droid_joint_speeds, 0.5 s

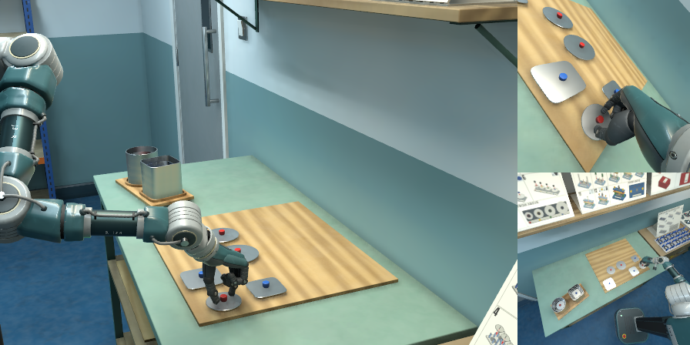R joints -50 -1 76 95 73 -53 -44, -58 -556 854, 0 0 -100, 73 -69 0, 15, tips 15 26 124, 15 68 126, 6 44 74, -10 40 66, -21 39 60. Torso joints 826. Base. Camera -1221 -682 1510, 95 4 -32, 3 -100 -2

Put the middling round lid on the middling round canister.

[0.00, 0.00, 0.00, -0.01, 0.00, 0.00, 0.00, 0.92, 0.000, 0.010, 0.000, 0.000, -0.013, 0.002, 0.000, 0.000, 0.000, 0.000, 0.000, 0.000, 0.000, 0.000, 0.000, 0.000, 0.000, 0.000, 0.000]
